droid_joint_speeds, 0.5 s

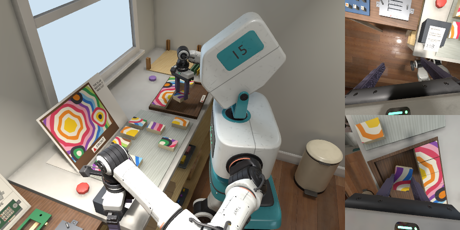R joints 107 105 -91 111 -88 106 -41, 281 -529 933, 0 1 -100, 75 -66 -1, 55. L joints 132 61 -110 100 -68 104 -142, 419 340 1052, 0 0 -100, 0 -100 0, 128. Torso joints 302. Base. Camera 244 796 1805, 5 -79 -61, -100 -7 1

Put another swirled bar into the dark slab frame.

[-0.01, -0.05, 0.02, -0.75, -0.20, 0.01, 0.85, 0.65, 0.00, 0.00, 0.00, 0.00, 0.00, 0.00, 0.00, 0.00, -0.001, 0.000, 0.000, 0.000]
